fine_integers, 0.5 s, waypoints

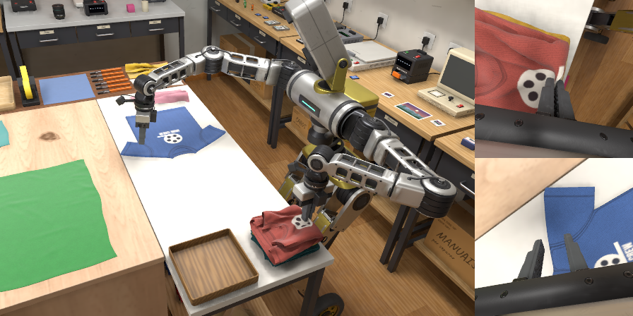R 609 -297 934, 14 0 -99, -35 -94 -5, 32. L 282 284 928, 4 0 -100, -100 -2 -4, 3. Base. Camera 905 961 1767, -39 -71 -58, -89 45 5
60881,-29692,93371,-30585,5535,-2112,3207,28198,28405,92828,-22309,21761,-423,317,0,0,0

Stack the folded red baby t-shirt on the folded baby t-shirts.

60878,-29695,93372,-30585,5535,-2112,3207,27901,28189,93232,-22424,21918,-173,0,-2,-2,-4
